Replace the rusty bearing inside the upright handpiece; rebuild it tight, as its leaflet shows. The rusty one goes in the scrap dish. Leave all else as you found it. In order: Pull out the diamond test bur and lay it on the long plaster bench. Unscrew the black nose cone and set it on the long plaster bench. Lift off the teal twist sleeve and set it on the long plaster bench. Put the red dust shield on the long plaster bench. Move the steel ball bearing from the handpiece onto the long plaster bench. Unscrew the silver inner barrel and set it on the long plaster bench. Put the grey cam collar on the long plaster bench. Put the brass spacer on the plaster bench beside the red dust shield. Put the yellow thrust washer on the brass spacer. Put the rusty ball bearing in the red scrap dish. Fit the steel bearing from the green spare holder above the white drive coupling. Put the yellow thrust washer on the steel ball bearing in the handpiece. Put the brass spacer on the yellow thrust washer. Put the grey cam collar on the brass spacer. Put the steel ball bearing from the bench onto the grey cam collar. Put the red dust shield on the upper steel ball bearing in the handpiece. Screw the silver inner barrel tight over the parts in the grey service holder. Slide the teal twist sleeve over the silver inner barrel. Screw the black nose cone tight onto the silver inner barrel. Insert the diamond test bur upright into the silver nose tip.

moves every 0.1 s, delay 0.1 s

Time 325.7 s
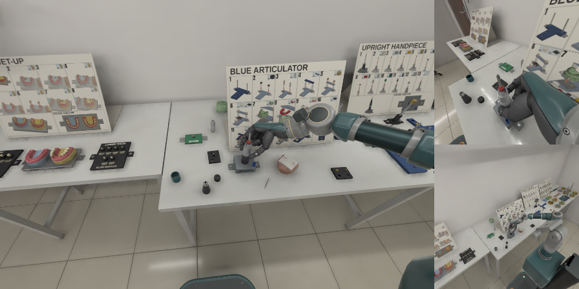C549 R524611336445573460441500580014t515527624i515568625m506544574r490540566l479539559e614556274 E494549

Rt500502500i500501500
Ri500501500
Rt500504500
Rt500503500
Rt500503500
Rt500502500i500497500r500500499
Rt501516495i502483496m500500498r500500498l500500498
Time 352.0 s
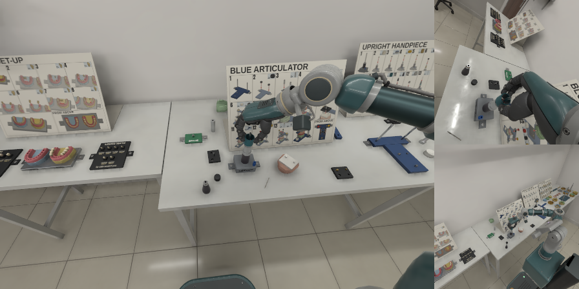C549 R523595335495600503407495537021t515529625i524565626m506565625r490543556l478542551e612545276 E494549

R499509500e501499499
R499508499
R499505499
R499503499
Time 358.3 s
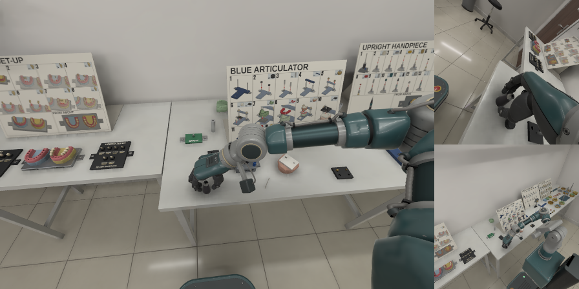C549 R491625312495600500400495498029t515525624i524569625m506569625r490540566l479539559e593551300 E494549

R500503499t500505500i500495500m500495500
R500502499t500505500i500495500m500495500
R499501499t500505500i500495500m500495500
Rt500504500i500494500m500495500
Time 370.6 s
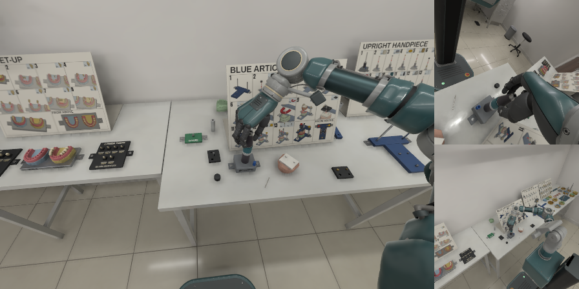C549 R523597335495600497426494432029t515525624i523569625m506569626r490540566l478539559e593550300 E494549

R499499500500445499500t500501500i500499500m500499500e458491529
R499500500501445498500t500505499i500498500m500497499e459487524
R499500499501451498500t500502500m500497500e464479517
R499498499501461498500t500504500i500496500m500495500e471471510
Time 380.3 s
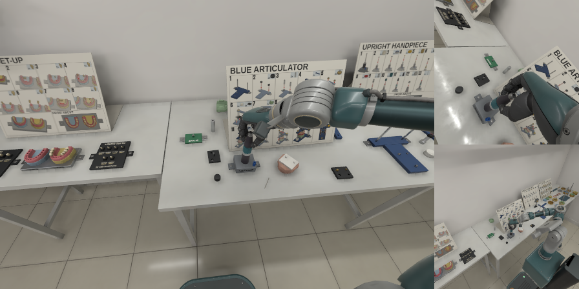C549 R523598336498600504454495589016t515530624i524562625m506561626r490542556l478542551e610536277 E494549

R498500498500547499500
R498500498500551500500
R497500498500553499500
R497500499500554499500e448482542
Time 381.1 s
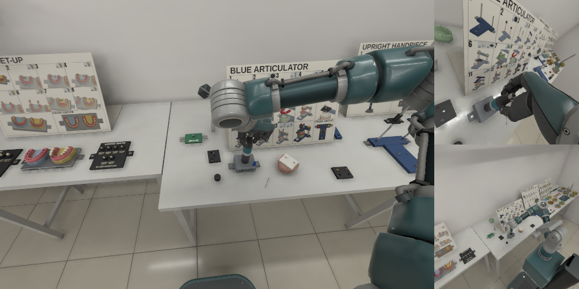C549 R523598336504600502582496557016t515530624i524562625m506561625r490542556l478542551e580528303 E494549

R498500500500537499500t500499500i500501500m500501500r500499500e468482506
R499500500500514500500r500499500
R499500499500489500500t500498500i500502500m500502500
R500500498500467500500t501498500i500502500m500502500e517494489
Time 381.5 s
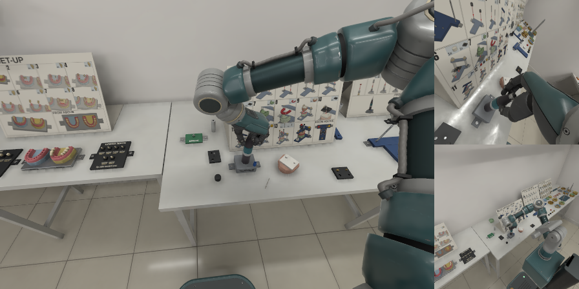C549 R524598336505600501596495528020t514528624i524564625m506563625r490542556l478542551e569519305 E494549

R499499498500453500500t500496500i500504500m500504500e532499484
R499499498500448499500m500504500
R500499498501447500500t500498500i500503500m500505500r500500502l500499501
R500499498501446500500m500503500r500500504l500498504e554513467
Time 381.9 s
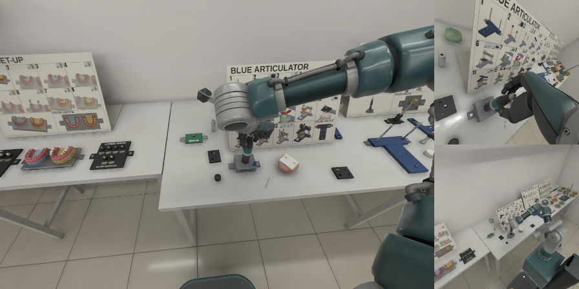C549 R523598336504600503561495579027t514524624i524567625m506567626r490542556l478542551e579519300 E494549

R500499498500446500500r500499503l501497504
R499500499500448500500t500501500r500499506l501499505e551523460
R499500499500451501500
R499499499500455501500r500499504l500500503
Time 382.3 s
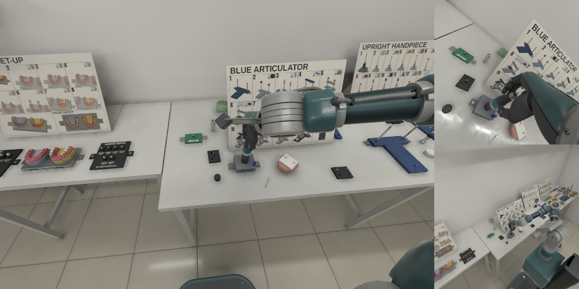C549 R523598335501600504487496599029t515524624i524568625m506569626r490541562l479539556e600526286 E494549

R500499500500460501500r500500502e522514475
R500499501500465501500r500500502l500500502
R500499501500467501500r500500502e511515490
R500500500500467501500e509523496
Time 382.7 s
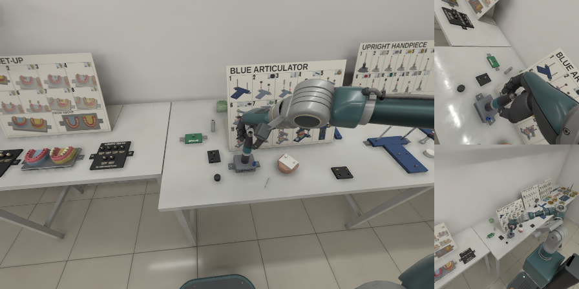C549 R523598336498600503430496572028t515525624i524568625m506569626r490540565l478539559e611534275 E494549

R500500500501466501500e505526502
R500499500501465500500e501527508
R499499500500461500500e496527515
R499500500500457500500e490525522
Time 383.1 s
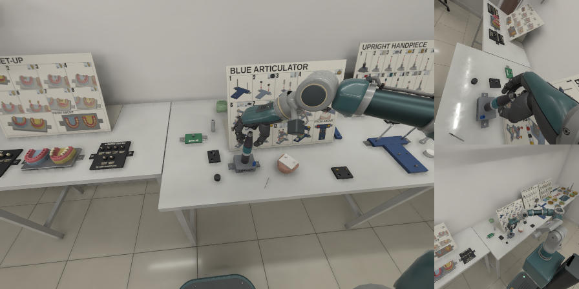C549 R523598336496600502406496534028t515525624i524568625m506569626r490540566l478540559e612542277 E494549

R499500500500453500500
R499500499500449500500
R498500499500446500500e468503538
R498500499500446500500
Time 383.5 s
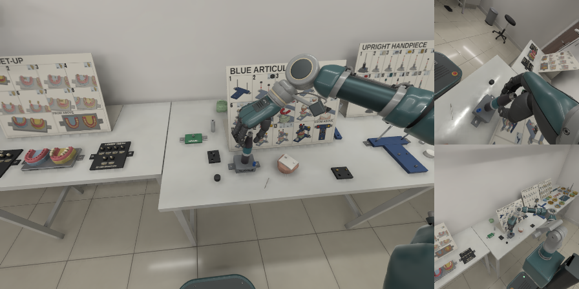C549 R523598336495600498407495464028t515525624i524568625m506569626r490540566l478540559e605550288 E494549

R498499500500446499500e459499537
R499500500500446499500i500499500m501499500e456491534
R499500499500445499500t500501500
R499499499501446498500t501506499i499497499m500497499r500500499e459488524
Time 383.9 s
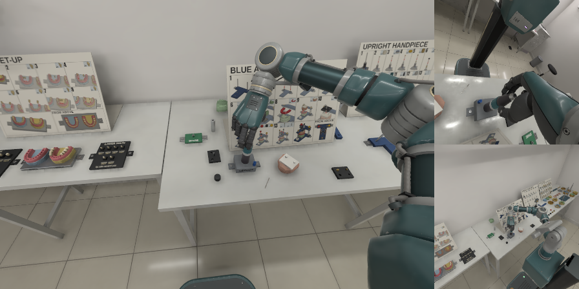C549 R523597336496600495461494408028t515525624i524568625m506569626r490540566l478540559e588548303 E494549

R499499499501452498500t500502500i500497500m500497500r499500500e464477517
R499499499501462498500t500504500i500495500m500495500r499500500e471471510
R500499499501476498500t500498500m500495500r500500501e482478504
R501499499501489499500t500498500i500495500m500495500
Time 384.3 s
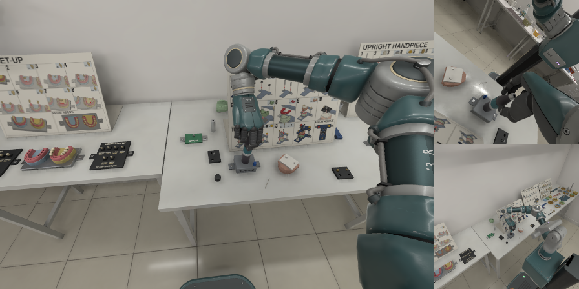C549 R523598335500600494523494403022t515527624i524564625m506564625r489540566l478540559e574541310 E494549

Ri499500500m500495500
R500500500500500499500i500501500m500495500
Rt500505499i500497499m500498499r500500499
Rt501512497i500493498m500495497r500500497l501500498
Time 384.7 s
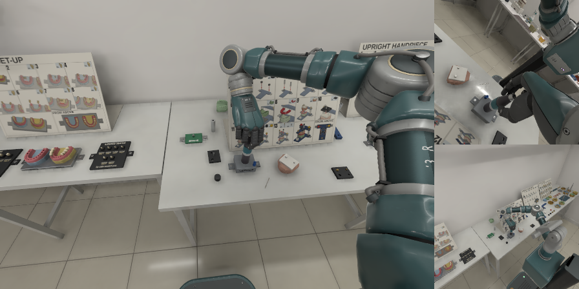C549 R523597336501600494528494404022t515526624i523564626m506561626r490540566l478540559e572538311 E494549

Rt501518495i499490497m499492495
Rt501515496r500500497l501500497
R500500499501502500500t502515496m499491496r500500497
R500500499501512500500t502512497i498493498m500492497r500500497l500500498
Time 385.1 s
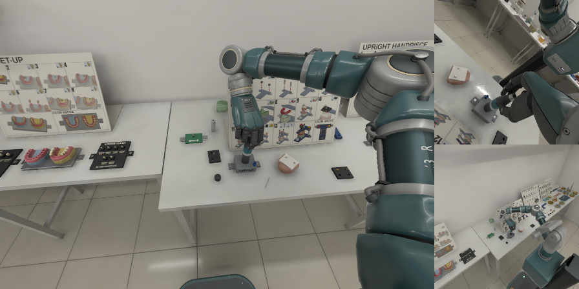C549 R523598336502600494528494404017t514529623i524561625m506561625r490540563l479540557e572539311 E494549

R500500499500525500500t502510498i499494499m500493498r500500497l500500498e512501495
R500500499500539500500t502512497i499493498m500493497r500500497l500500498
R500500499500549500500t503514497i499492498m500492497l500501498e531503484
R500501499500554500500t503515496i498492497r500501497l500501498
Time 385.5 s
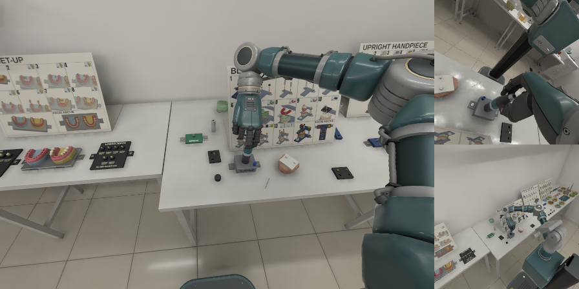C549 R523598336500600495485495401017t514529624i524561625m506561625r490540560l479540554e578539308 E494549

R500500499500555500500l500501498e541501472
R501500499500554500500l500501498
R501501498501554500500e541499463
R501501498501555500500r499501499l500501499
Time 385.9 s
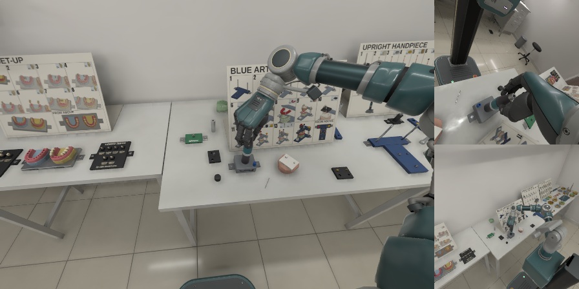C549 R523598336497600497413496450017t514529624i524561625m506561626r490541557l478541551e598539293 E494549

R500501498500554501500e533496460
R500501498500549501500
R500501498501545500500r500502499
R500501497500541500500e511488477
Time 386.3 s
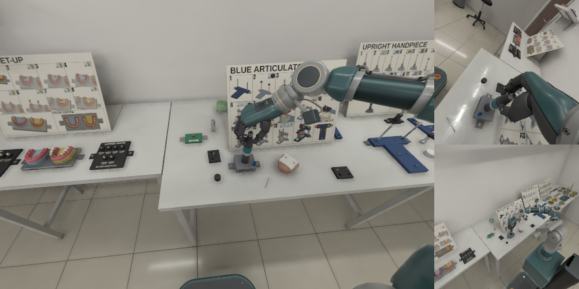C549 R523598336495600500401495513017t515530624i524562625m506561626r490541556l478542551e607537282 E494549

R500501497500535500500
R499501497500532500500e503490490
R499501497500531500500e502498495
R499501497500532500500e502508500
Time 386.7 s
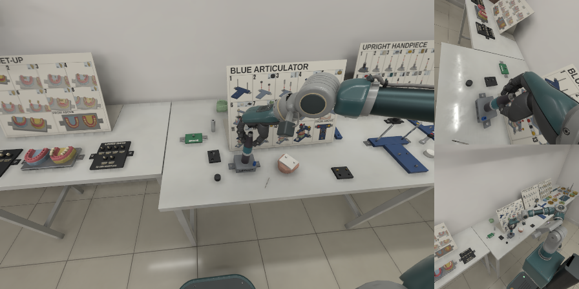C549 R523598336496600503421495561017t515530624i524562625m506561626r490543556l478542551e610532275 E494549

R499501497500534499500e501514506
R498501497500536499500e498514513
R498501497500541499500e490511523
R498500498500547500500
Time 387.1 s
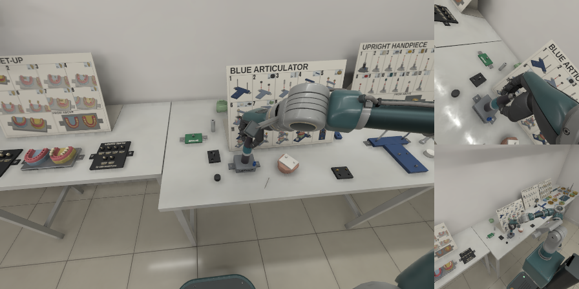C549 R523598336499600504469496595017t515530624i524562625m506562626r490543556l478542551e608537280 E494549

R498500498500552500500
R498500498500554499500
R498500499500554499500e449485542
R498500499500554499500e448485536
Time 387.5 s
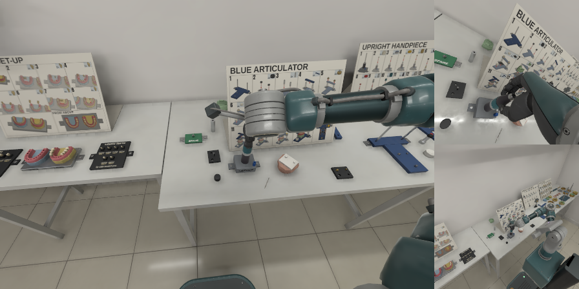C549 R523598336501600504535496593017t515530624i524562625m506561626r490543556l478542551e596534293 E494549

R498501499500554499500e446480528
R498501499500554498500e446469518
R498500499500548499500e455475511
R499500499500538499500e468482505
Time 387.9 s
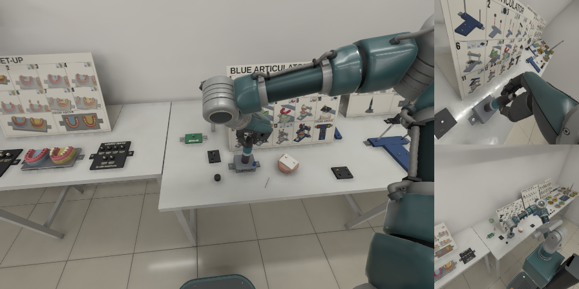C549 R523598336505600502591495541017t514530624i524562625m506562626r490543556l478542551e575524305 E494549

R500500499500523500500e480488502
R499500498
R499500498500502500500t507514496m499490496
hold
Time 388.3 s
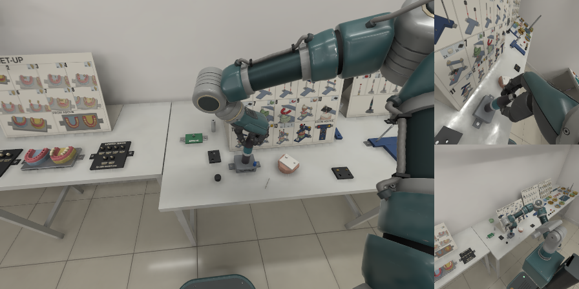C549 R523598336505600501599495515016t512530624i524561625m507562626r490543556l478542551e566518306 E494549

Rt507513497m499491496
Rt503506499i499497499m500496498
R499499498t499500500i500501500m501500500
R499497498503491503500t499499500m500501500
R501494497508478507500t500498500i500502500m500502500
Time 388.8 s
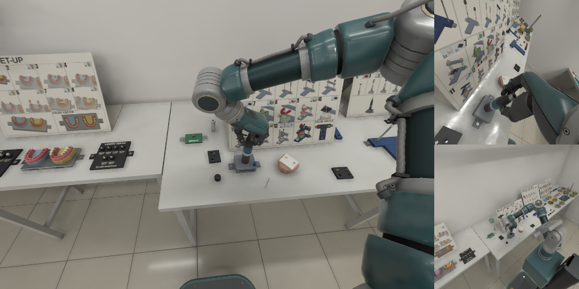C549 R523598336505600501599495515018t512529624i524562625m507562626r490543556l478542551e566518306 E494549

R502491497511462509500t500498500i500501500m500502500e545495475
R502490497512450509500t500496500i500503500m500504500e560502465
R502490498511444510500t501491500i500510500m500511500r500498504l501498502e574519454
R503490499509443512500t502493500i500510500r500499504l500499503e582536441
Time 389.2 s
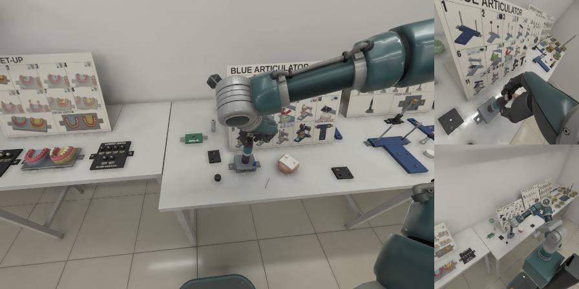C549 R524595336489599513579501561023t512527624i524564625m507565626r490543556l478542551e583517296 E494549

R503491500507449512500t503495500r500498507l501498506e570543440
R502493501504457510500m500502499r500500504l500499503e548541451
R500494502502463509500r500500504e532533462
R500494503501466509500r500500502l500500502e521525472
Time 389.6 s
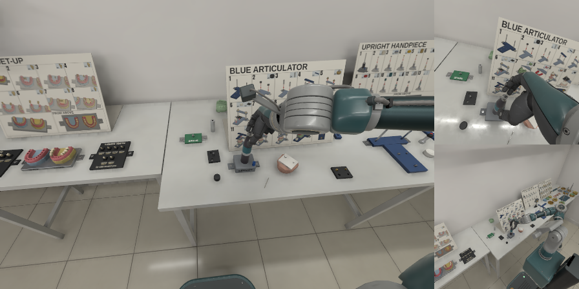C549 R523591335464593502509502600040t515519624i524574625m507575625r490541562l478540556e613535271 E494549

R501494503500468509500r500500502e512522484
R501495503498470508500r500500502e507522495
R501495504498471508500r500500501l500500502e502520504
R500495504496469508500r500499501e496518515
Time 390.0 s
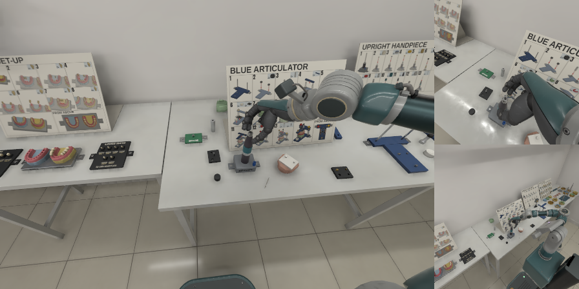C549 R523589336458589484468502595040t515519624i524574625m507575625r490541565l478540558e616541268 E494549

R499495504495465508500r500499501e490520526
R497494503494462508500l501500501e481517538
R497493503492462508500e475510542
R496492502490465508500e469504544
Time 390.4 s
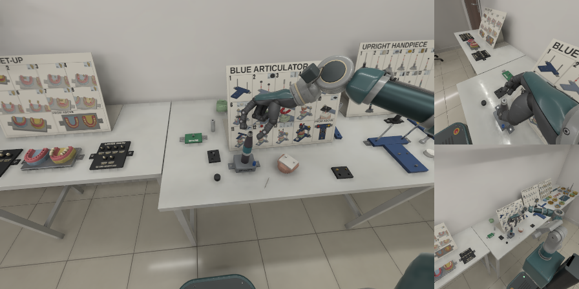C549 R524587336463582457426502567040t515519624i524574625m507575625r490540566l478540559e612549278 E494549

R496493501491474506500e473503534
R498496500496488503500e486504517
R500498498499497501500e496502505
hold
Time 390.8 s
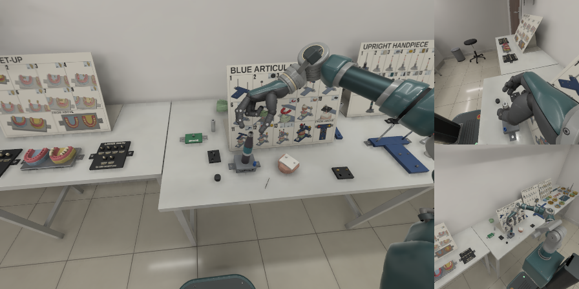C549 R523584336476573436407500536040t515519624i524574625m507575625r490540566l479539560e602550291 E494549

R499500499
Rt500499501i499502501m500499500
Rt500493502i498510502m499491496
Rt500482501i495520501m498476479
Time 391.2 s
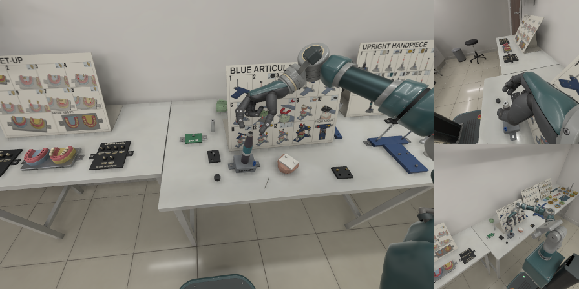C549 R523584336475573436406500535040t515519624i524575625m507575625r490540566l479539560e602550292 E494549

Rt500474499i493526498m499470459
Rt501476497i494522496m501479459
Ri496512497m501492475
Rm501498490
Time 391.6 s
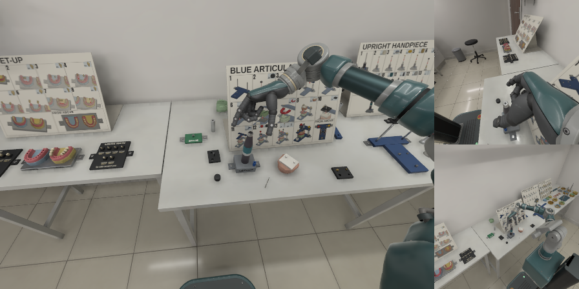C549 R523584336476573436407500535062t515495624i517601625m506544587r490540566l479539560e602550292 E494549

Rm500500495
Rm500501495
R499501499t500509502i500492502
R499509499t500515502i500486502
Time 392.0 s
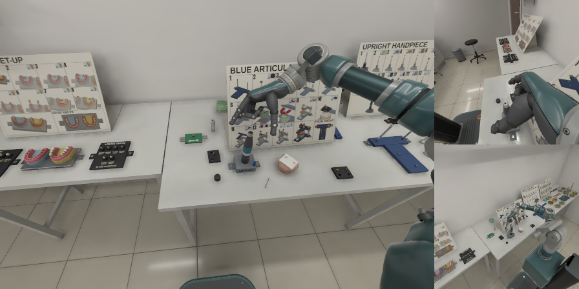C549 R523584336475573436407500535071t515488623i515605624m506544575r490540566l479539560e602550292 E494549

R499519499500500499500t500517501i500484501
R499525498t499513500i499488500
R499527498t499511500i499490500
R500523499t500513500i500488500
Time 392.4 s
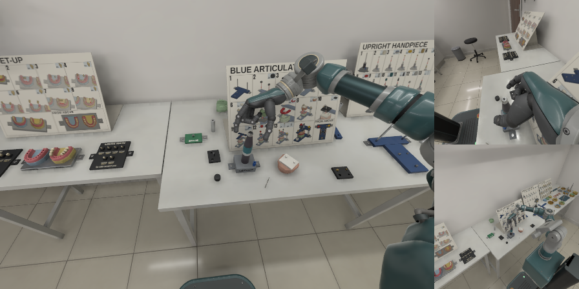C549 R523592336476573436406500535044t515507624i515588625m506544574r490540566l479539560e602554292 E494549

R500517499t500515500i500489500
R499511499i500489500
R499507499t500508500i500495500
R499504499t500501500i500494500
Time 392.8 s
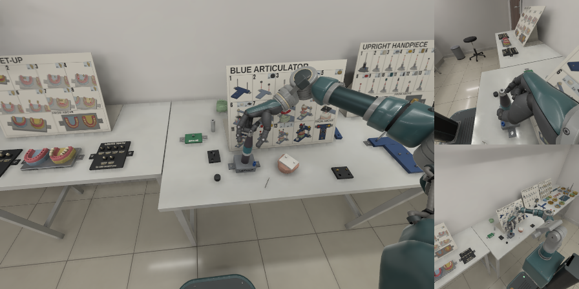C549 R523599336476573436407500535024t515521624i515576626m506544574r490540566l479539560e602556292 E494549

Rt500502500i500495500
Ri500495499
Rt501508498i501491498m500500498r500500498l500500498
Rt500501500i500497500m500500501r500500499l500499500
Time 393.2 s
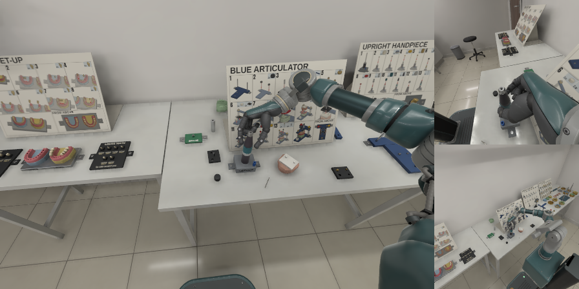C549 R523600336476573436407500535017t515524624i515569625m506544574r490540566l479539560e601557292 E494549

Rt501506499i501493499m500500499r500500499l500500499
Rt501512497i502486496m500500497r500500498l500500498
Rt502524492i504475491m500500497r500500497l501500497
R500499498500502500500t502526490i504473489m500500497l501500497
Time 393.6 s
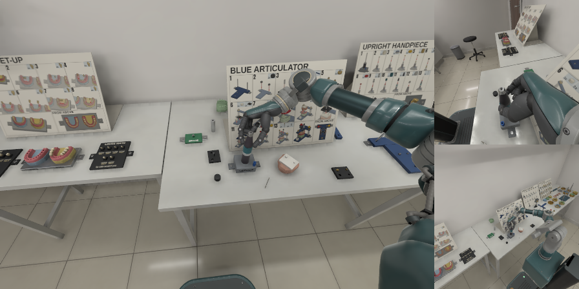C549 R523600336476573436406500535010t516529623i516565625m506544571r490540563l479539557e602557292 E494549

R501499498500512500500t503527490i504472488m500500497r500500497l501501498e513497486
R502499498500523500500t503529489i504470487m500500497r500500497l500501498
R503499497501529500500t504533485i505466483m500500497l500500498
R503499497501531500500t506538482i508462480m500500497r500500497l500500498
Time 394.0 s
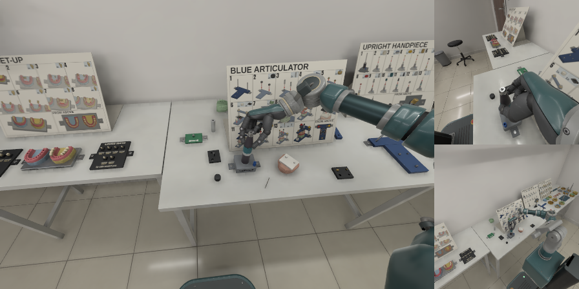C549 R523600336463573443417501555009t514530623i515564625m506544568r490540560l479540555e607556287 E494549

R503500497500531500500t508541479i509458476m500500497l500501498
R503500498500529500500t509542477i509456473m500500497r500501498l500501498e517495467
R502500499500518500500t510541478r500501498l500501498
R500500500501507500500t511540478m500501498
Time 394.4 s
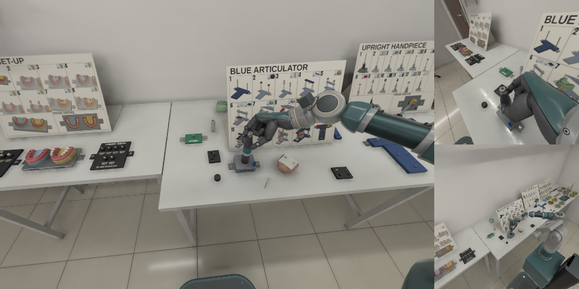C549 R524601336443573462446501584007t511533622i516566625m506544564r490540558l479541552e616556272 E494549

hold
Ri509454472r499501499l500501499
R500500501500503500500
R500500500500509500500t513538479r499502499
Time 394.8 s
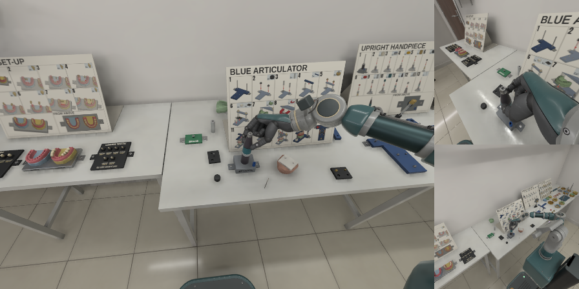C549 R524601336443574464447501585007t511533622i516566625m506545563r490541556l478542551e616555271 E494549

R501500500501514500500
R501500500501511501500
hold
R500500502500503500500
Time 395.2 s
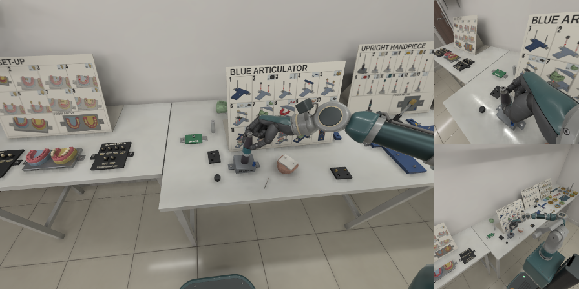C549 R524601336438573472459501591007t509534621i516567625m506545563r490543556l478542551e618555267 E494549

Rt516538479
hold
Rt513530487i505462482
R501499502t502511497i501486496
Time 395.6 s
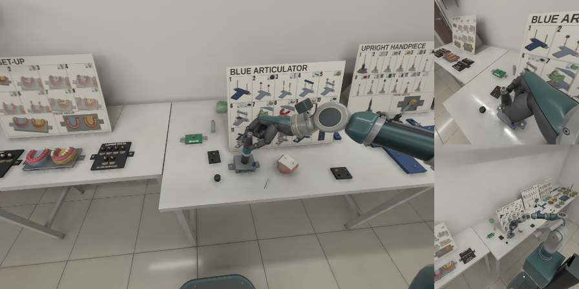C549 R523601335438573472459501591007t514533622i516566625m506545563r490543556l478542551e618555267 E494549

Rt495500499i500502500
Ri499503500
R501499501501501500500t497500499i500503500
Rt498500499i500503500
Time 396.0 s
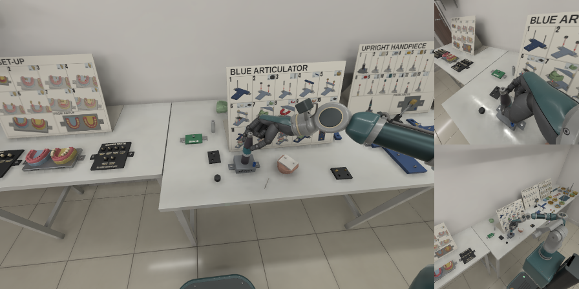C549 R524601336438573473460500592012t510530622i516569625m506545563r490543556l478542551e618555266 E494549

Rt500495500i500506500m500500502r500499501l500499501
Rt503490501i499506500m500499506r501497503l501497503
Rt505490502i499503500r500498506l501498505
Rm500500506l500499503
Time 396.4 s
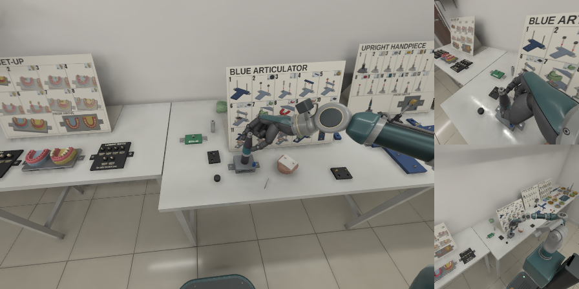C549 R524601336438573473461500592020t511523623i516574625m506544567r490541558l478540552e618555266 E494549

R499499499i499500500m500500506r500500503l500501504
R499497499500499499500t501500501r500500502l500499504
R498492498503496492500r500500502l501499504
R497487498507491485500r500500502
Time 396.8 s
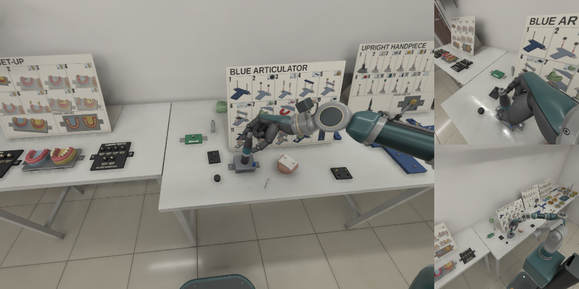C549 R524600336439575473460501591025t514519624i515574625m506544573r490540562l478539558e618555266 E494549

R496483499510486483500m500500501r500500502
R495482499511483483500r500500502e491485516
R496483499511482483500r500500502
R496483498512481484500
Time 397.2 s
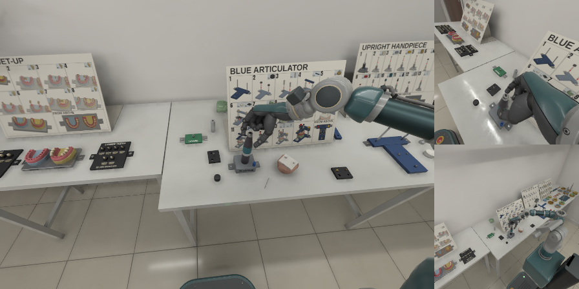C549 R523593336465590475441500581024t514520625i515575625m506544574r490540565l479539559e615549272 E494549

R496484497514481485500
R496484497515482486500
R496484496515485487500
R496485497515489488500
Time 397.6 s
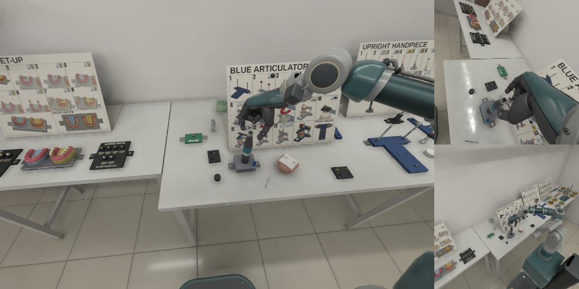C549 R523586336491599489422500562024t514520625i515575625m506544574r490540566l479539559e612544277 E494549

R497491497509494493500
R498497498503498498500
hold
R500500499500500500500
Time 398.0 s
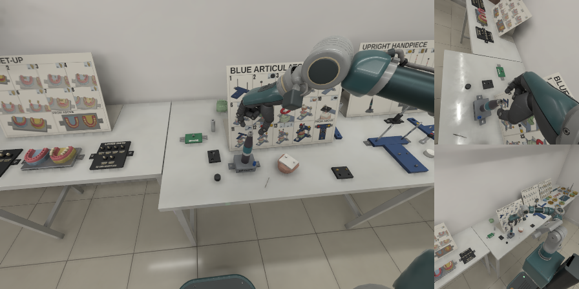C549 R523583336500600500417500556024t514520625i515575625m506544574r490540566l479539559e611541278 E494549

hold
R499499499t501496501i500504501
Rt500487501i499515501
Rt501476500i500524500
Rt500473498i500526498
